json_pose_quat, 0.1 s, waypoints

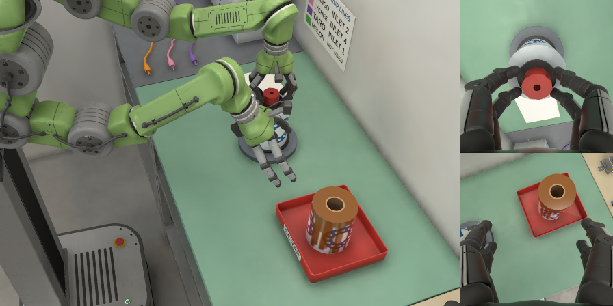R 586 -326 239, 52 -13 -84, -25 -97 0, 126, tips 19 -71 146, 18 72 146, -18 72 146, -18 -72 146. L 644 -68 184, 0 0 -100, -98 20 0, 44, tips 18 30 147, 18 -30 147, -18 -30 147, -18 29 146. Base. Camera 271 -1090 1128, 17 66 -73, 97 -24 0
{"right": {"position": [0.586, -0.326, 0.239], "rotation": [0.034, 0.952, -0.122, 0.279], "gripper": 0.126, "thumb": [0.019, -0.071, 0.146], "index": [0.018, 0.072, 0.146], "middle": [-0.018, 0.072, 0.146], "ring": [-0.018, -0.072, 0.146]}, "left": {"position": [0.644, -0.068, 0.184], "rotation": [0.000, 0.632, -0.775, -0.001], "gripper": 0.044, "thumb": [0.018, 0.030, 0.147], "index": [0.018, -0.030, 0.147], "middle": [-0.018, -0.030, 0.147], "ring": [-0.018, 0.029, 0.146]}, "base": [0.000, 0.000, 0.000]}

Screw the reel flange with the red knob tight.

{"right": {"position": [0.585, -0.327, 0.239], "rotation": [0.036, 0.952, -0.118, 0.280]}, "left": {"position": [0.643, -0.068, 0.185], "rotation": [0.001, 0.627, -0.779, -0.001], "gripper": 0.026, "thumb": [0.018, 0.019, 0.147], "index": [0.018, -0.020, 0.147], "middle": [-0.018, -0.019, 0.147], "ring": [-0.018, 0.019, 0.146]}}
